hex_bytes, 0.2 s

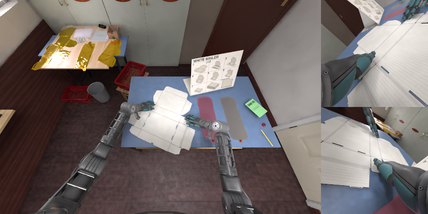R 266 811 221, 0 100 -9, -66 6 75, 29, tips 55 104 74, 26 141 100, 4 154 101, -17 145 97. L -124 812 346, -1 100 -8, -67 -6 -74, 31, tips 55 -104 74, 27 -144 97, 3 -155 100, -18 -145 97. Base. Head 0 64. Camera 1586, 0 90 44, 100 0 0

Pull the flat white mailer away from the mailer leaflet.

84981A802800800800B348008008008028047F38008008008008008008258E480F7FC80B7F5AF6800800800800800800800800800800800800800800800800800
